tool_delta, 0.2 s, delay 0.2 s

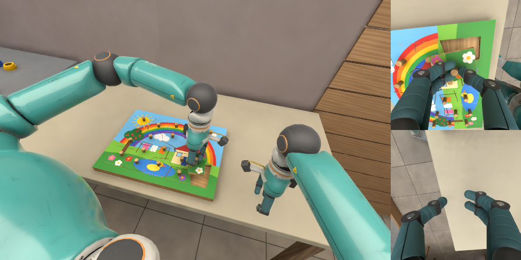R 210 495 238, 0 100 -1, 33 1 94, 31, tips 0 -25 145, 12 23 147, -12 24 147. L 29 490 362, 0 100 -1, -38 -1 -92, 3, tips 0 12 146, 12 -9 146, -12 -9 147. Base. Camera 1325, 4 70 71, 100 -6 0

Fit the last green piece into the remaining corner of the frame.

R500500500500500500501i500500500m500500500 L520516517500500512498t500499500i500501500m500500500
